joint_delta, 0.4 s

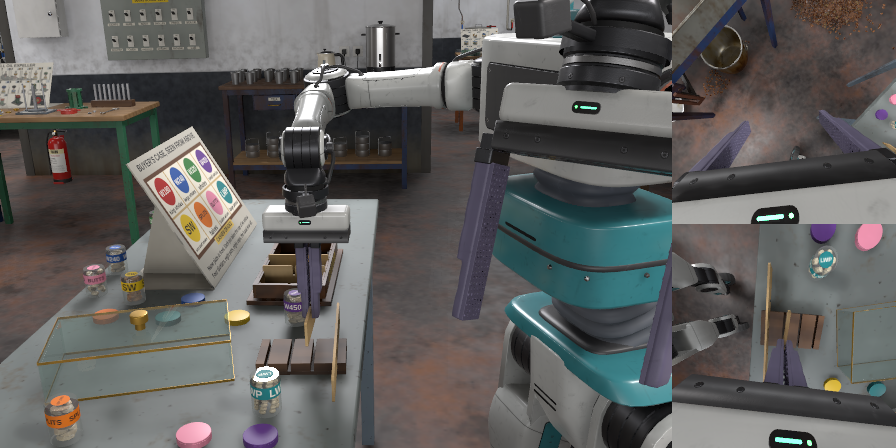R joints 86 40 -97 111 -96 82 2, 412 -149 87, 0 0 -100, 94 -35 0, 3. L joints 114 86 -81 122 -87 110 -115, 366 424 321, 26 15 -95, 50 -87 0, 128. Torso joints 404. Base. Camera 615 782 539, -24 -92 -31, -96 27 -3

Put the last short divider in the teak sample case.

R517632518561519523584497 B500500500
